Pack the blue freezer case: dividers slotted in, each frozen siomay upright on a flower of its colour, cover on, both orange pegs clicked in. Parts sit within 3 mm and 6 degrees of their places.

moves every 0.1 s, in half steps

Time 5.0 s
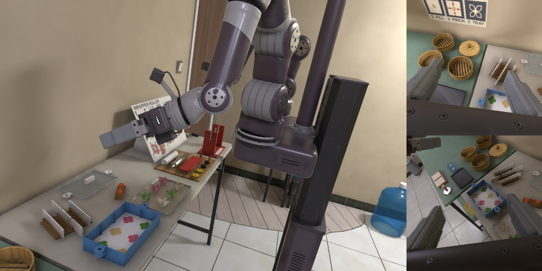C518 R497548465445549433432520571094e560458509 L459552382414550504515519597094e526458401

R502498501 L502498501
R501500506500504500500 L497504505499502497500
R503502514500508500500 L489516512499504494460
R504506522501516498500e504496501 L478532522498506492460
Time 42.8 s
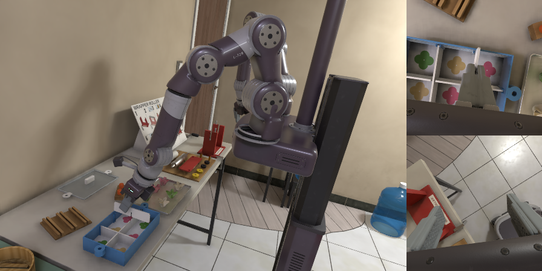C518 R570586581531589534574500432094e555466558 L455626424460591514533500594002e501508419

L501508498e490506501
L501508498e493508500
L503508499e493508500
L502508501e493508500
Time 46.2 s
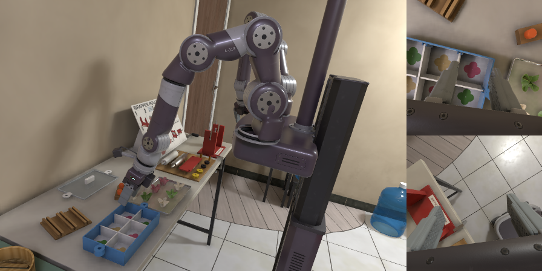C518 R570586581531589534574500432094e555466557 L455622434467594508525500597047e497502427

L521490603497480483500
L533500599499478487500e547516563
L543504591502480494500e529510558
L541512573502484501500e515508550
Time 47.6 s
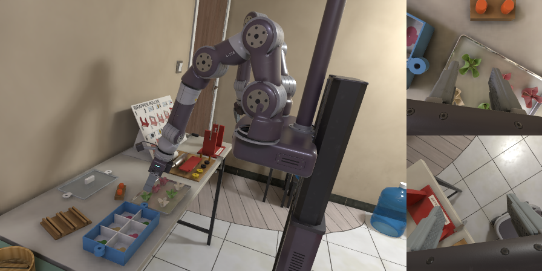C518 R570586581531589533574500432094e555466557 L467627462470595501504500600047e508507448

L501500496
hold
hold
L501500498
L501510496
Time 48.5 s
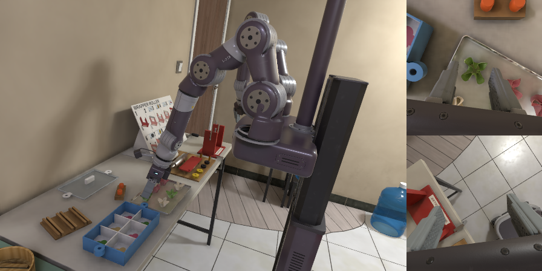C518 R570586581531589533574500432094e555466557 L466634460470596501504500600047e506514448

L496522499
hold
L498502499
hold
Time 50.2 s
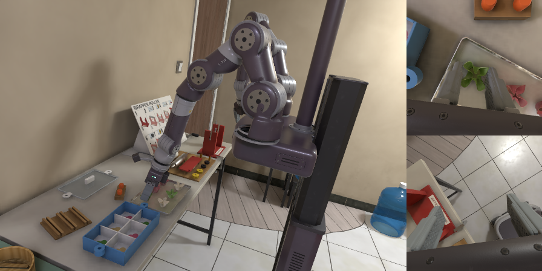C518 R570586581531589533574500432094e555466557 L465637461471596501504500600036e505517448

L501500498500500500497
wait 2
L501484498e497484501
Re498500503 L499468497e496466502
Re500500500 L495448497502502501500e496450499
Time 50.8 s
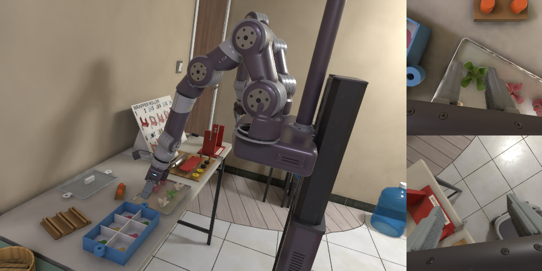C518 R570586581531589533574500432094e555466558 L465634461471596501504500600036e504513448

Re502500497 L488438492500508500500e493442493
Re502500497 L469444482500518500500e481450482
L451462470500528500500
L448478456498534499500
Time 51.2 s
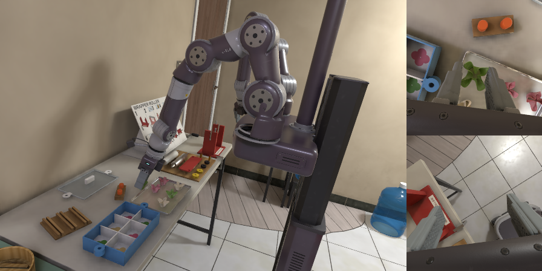C518 R571586581530589533574500432094e555466557 L458623457471595505517500599036e500503444

L459488442497534501500
L489494426499528502500
L522496416499520502500
L536498431
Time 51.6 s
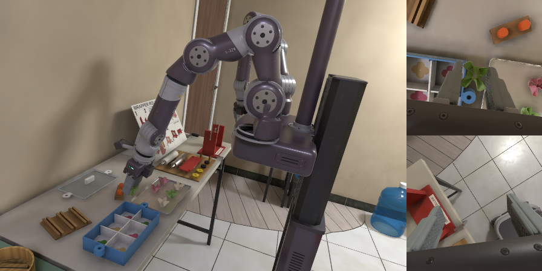C518 R570586581531589533574500432094e555466557 L455622443473596511537500593036e502504432

L538500451500500500500
L535502466
L534504467
L540506462499496502500
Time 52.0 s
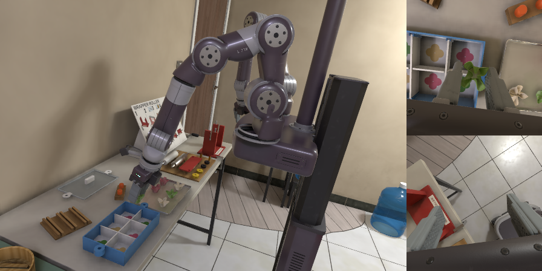C518 R570586581531589533574500432094e555466557 L463622434473596511537499593036e505502427

L549508456499492502500
L546512463
L530514477497496501497
L514512490e491506496
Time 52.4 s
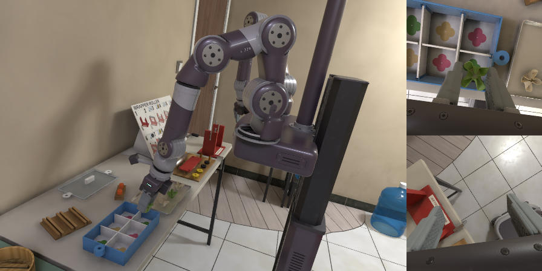C518 R570586581531589534574500432094e555466557 L471624427472595510533500594036e505502423

L505504496
hold
hold
hold
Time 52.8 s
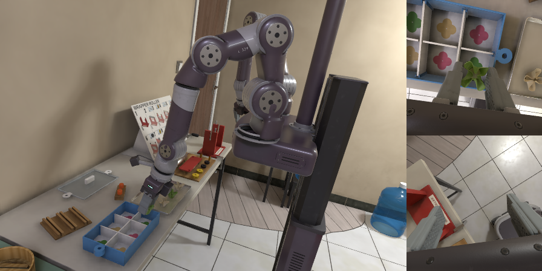C518 R570586581531589533574500432094e555466557 L472625426472596509533501594036e504502422

hold
hold
hold
hold
L498508499503496499500
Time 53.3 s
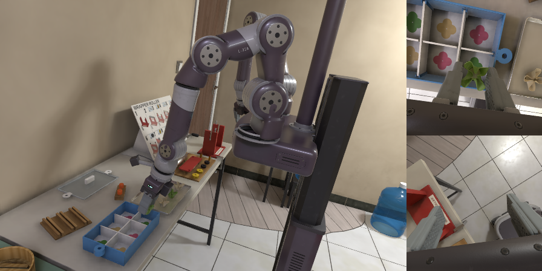C518 R570586581531589533574500432094e555466557 L472625426472596509532500595036e504502423

L497516501503492499500
L497528501e481524499
L500538500e472532498
L501538498e476534496
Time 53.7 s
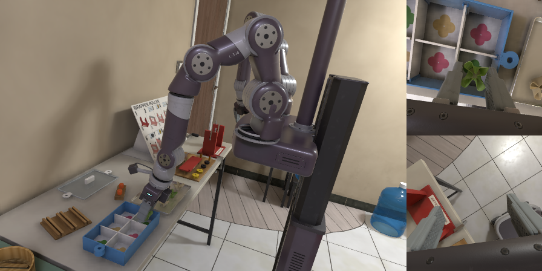C518 R570586581530589534574500432094e555466557 L471632427472596509530499596036e500507422

L500530500e481528497
L501522498
L503516499
L503508499
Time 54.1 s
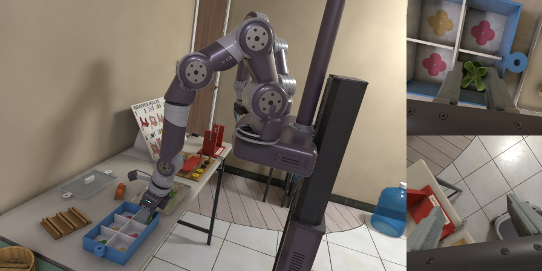C518 R570586581531589534574500432094e555466557 L471637427472596509530499596036e497512422

hold
hold
hold
L501500498500500500503
hold
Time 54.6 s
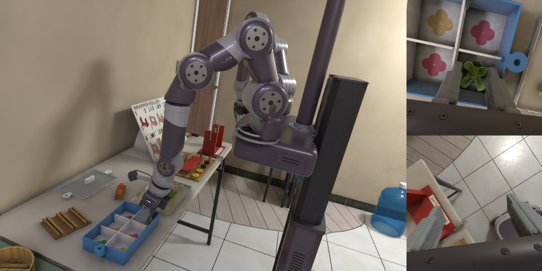C518 R570586581531589533574500432094e555466557 L471637427472596509530499596039e497513422

hold
hold
hold
hold
L501484498
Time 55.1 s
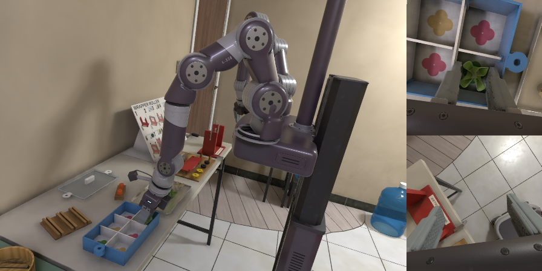C518 R570586581531589533574500432094e555466557 L471637427472596509530500596039e497513422

L501466498
L501452498
L501448503
L490450519501500498500
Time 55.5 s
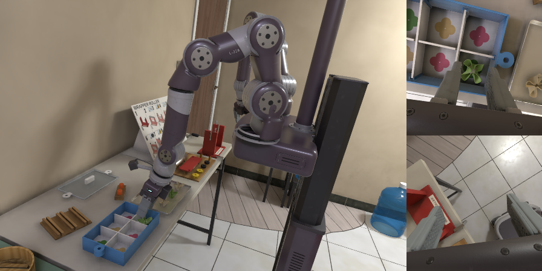C518 R570586581531589534574500432094e555466557 L471627427472596509529500596039e499504423

L473456540
L459470566501500496500e496480550
L451484585499496494508e495498562
L456492596499490494500e495508566
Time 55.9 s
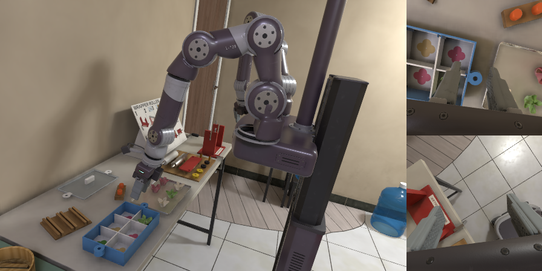C518 R570586581531589534574500432094e555466557 L461621442475596508527500596047e499499432

L464496601499486497500
L483498602500478500500
L502498598502470501500e531524559
L521498584503464502500e536520548
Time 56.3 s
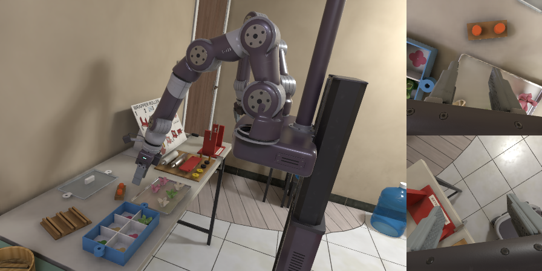C518 R570586581531589534574500432094e555466557 L458621463474597502509500600047e502503446

L535504566503462502500e537520542
L542506552502464504500e537518534
L546508543501464503500e534516532
L547514534501468503500e529516529
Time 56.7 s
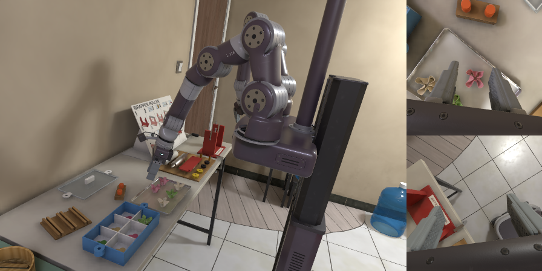C518 R570586581531589533574500432094e555466557 L467623475472596494481500598047e511507454

L545520523501472503500e521518526
L530522513501482503500e511518519
L518522505500490500500e503518514
L507514500e498510506
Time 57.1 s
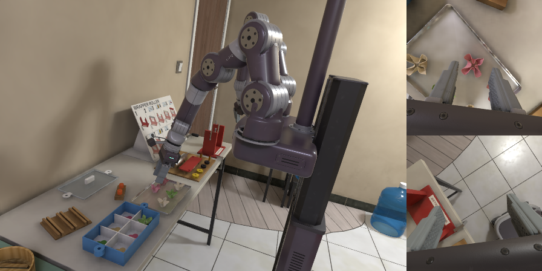C518 R570586582531589533574500432094e555466557 L472627477471595490469501595047e514511459

Le498500503
hold
L501498498502500501500
hold
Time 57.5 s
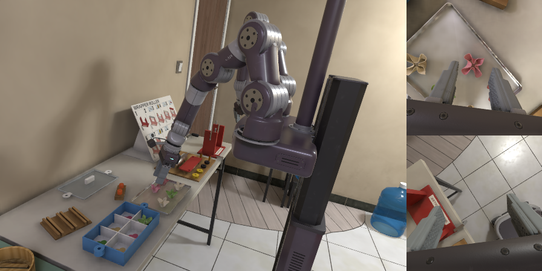C518 R570586581531589533574500432094e555466557 L472628477471595491469500595047e513512459

hold
L501510496
L499524494e486516510
L494532494e481522514
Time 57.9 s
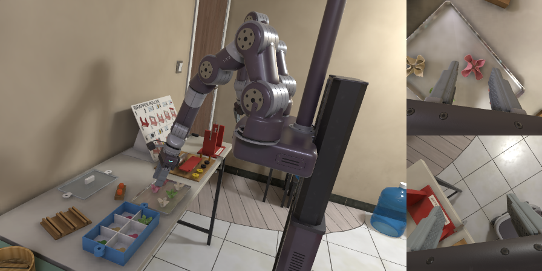C518 R570586581531589533574500432094e555466557 L472631477471595491469500595047e512513460

L493534496e482526512
L493530496
L496520495
L498510496
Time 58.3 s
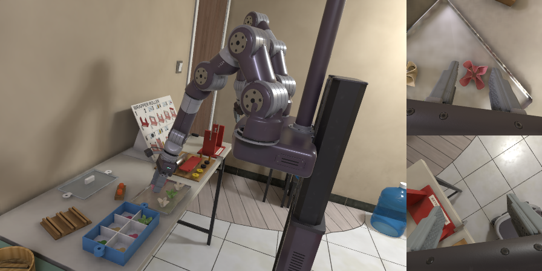C518 R570586582531589533574500432094e555466557 L471637476471595491469500595047e509519461

hold
hold
hold
L501498498500500500497
hold
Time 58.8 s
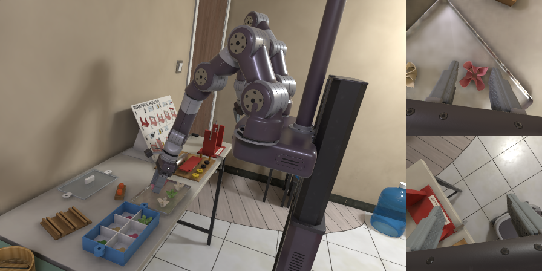C518 R570586581531589533574500432094e555466557 L471637476471595491469500595044e509519461

L501498498500500500497
hold
L501500498500500500497
hold
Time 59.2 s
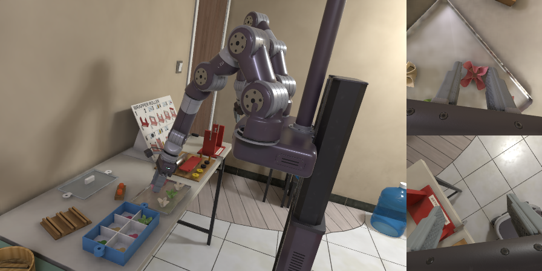C518 R570586581531589533574500432094e555466557 L471637476471595491469500595038e509519461

L502498497500500500497
hold
L499498497500500500497
L499498497500500500497
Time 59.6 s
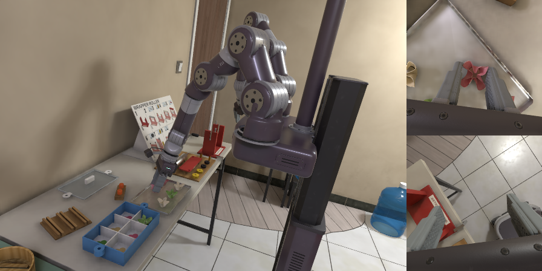C518 R570586581531589533574500432094e555466557 L471637476471595490469500595036e509519461

L501500498500500500497
hold
hold
L501484498e497482501
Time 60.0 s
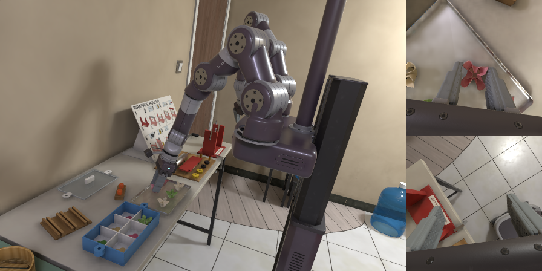C518 R570586581531589533574500432094e555466557 L471637476471595490469501595036e509519462

Re498500503 L501466496e493464503
Re500500500 L497450493e497450498
Re502500497 L493440486500504500500e497442486
L475444462500516500500
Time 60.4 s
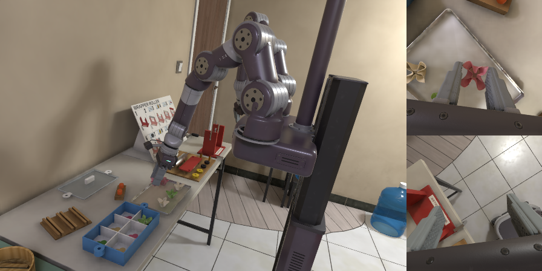C518 R570586582531589533574500432094e555466557 L470628475471595491471500596036e509509460

L457458438500528500500
L453476423500534500500
L459488417499534502500
L467496416497534501500
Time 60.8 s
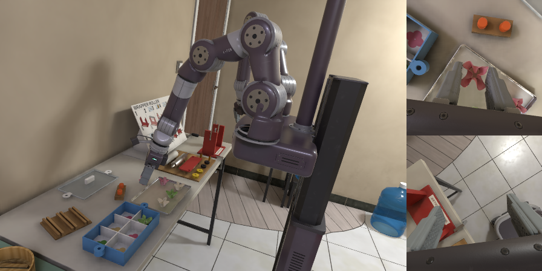C518 R570586581531589533574500432094e555466557 L461622461470595499493499600036e504503448

L473498415497536501500
L482500411499534502500
L489502411499532502500
L495506420497528501500
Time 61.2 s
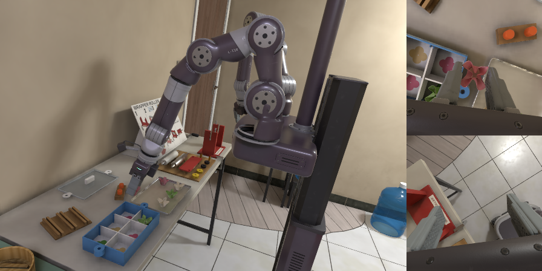C518 R570586581531589533574500432094e555466557 L457622442471595506520500598036e502503434

L498510434497524501500
L501512455499516502500
L503514473499508502500
L503508488499504502500
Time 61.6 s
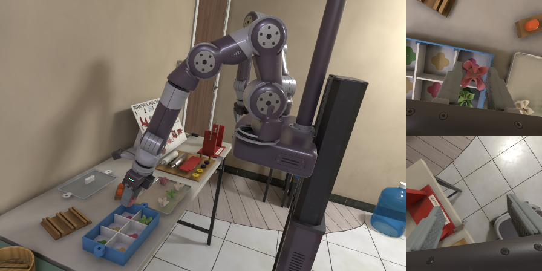C518 R570586581531589533574500432094e555466557 L456625432471595510532500595036e502506426

hold
hold
L500498500
hold
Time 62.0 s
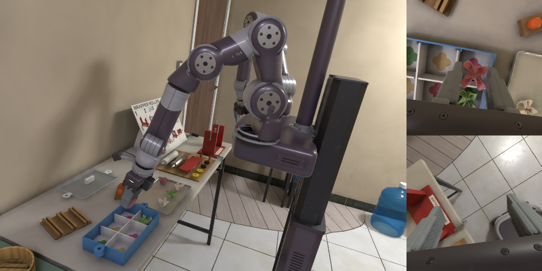C518 R570586581531589533574500432094e555466557 L457625432471595510533501594036e503507426

L501500498
L501510498500498500500
L501522498500496500500
L500534500
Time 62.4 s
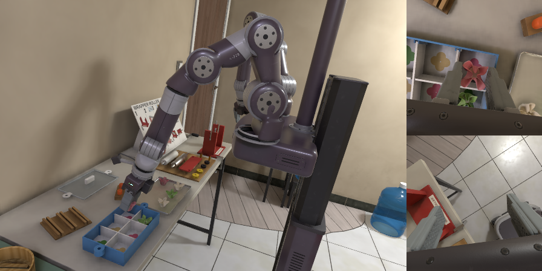C518 R570586581531589534574500432094e555466557 L456629432471595509531500595036e502509426

L500538500
L501534498502500501500
L501526498
L501520498
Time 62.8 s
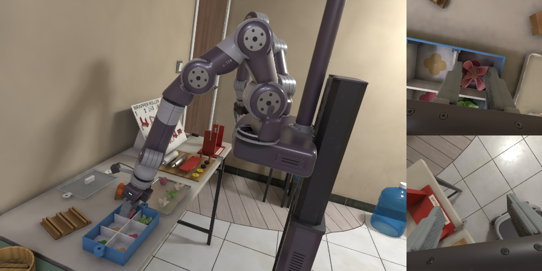C518 R570586581531589534574500432094e555466557 L456636432471595510531500595036e500516426

L503514499
L503506499
L501502498500500500497
hold
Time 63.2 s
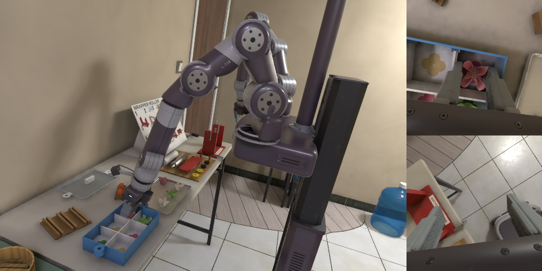C518 R570586581531589533574500432094e555466557 L456637432471595510531499595036e499518426

hold
hold
hold
L501498498500500500500
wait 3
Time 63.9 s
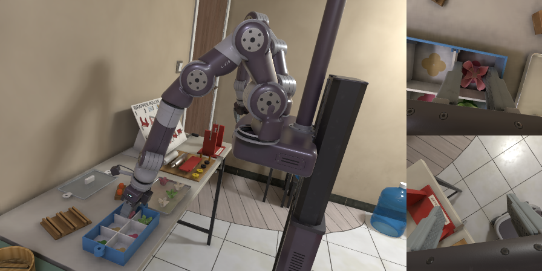C518 R570586581531589533574500432094e555466557 L456637432472595510531499595036e499517426

L501500498500500500510
hold
hold
hold
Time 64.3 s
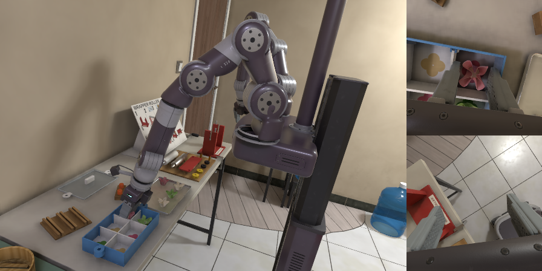C518 R570586581531589534574500432094e555466557 L456637431472595510531499595042e499517426

hold
L502500501500500500497
hold
hold
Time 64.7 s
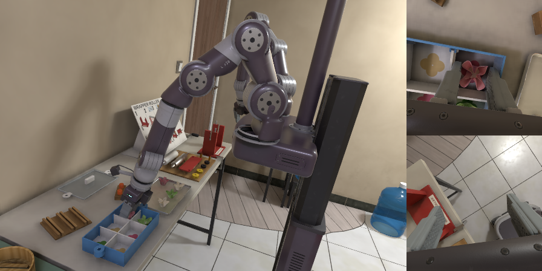C518 R570586581531589534574500432094e555466557 L456637432472595510531499595039e499517426

hold
L503484499499500502500
L503468499
Re501500498 L503454499e496456502
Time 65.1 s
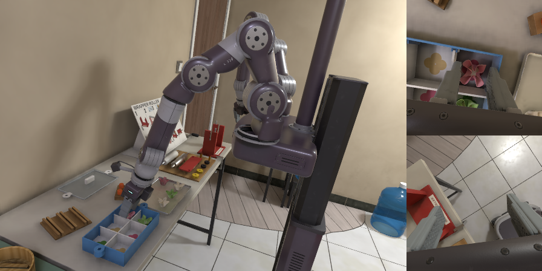C518 R570586581531589534574500432094e555466557 L456633432471595510531500595039e500515426

L504448501
L512448508500508500500
L524454518500518500500
L534468528500528500500
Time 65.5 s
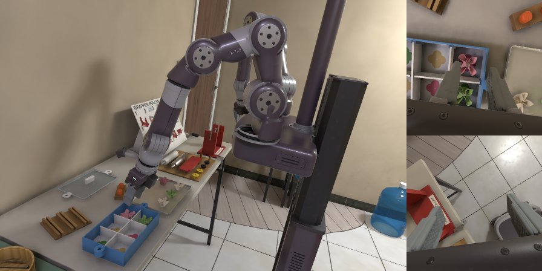C518 R570586581531589534574500432094e555466557 L460623434471595512540500592039e501504427

L542482535499534497507e509474511
Re499500502 L544490539499538497500e501482513
L547496538500538500500e503486514
Re500500500 L547500538500538500500e500492514
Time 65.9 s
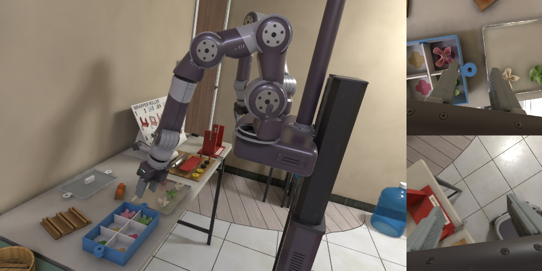C518 R570586581531589534574500432094e555466558 L469621443476595519563501577046e504499430

L545502537501538498500e500494514
Re501500498 L547506538501536498500e498498518
L548510536500536500500e499502519
L541514532500532500500e498508518
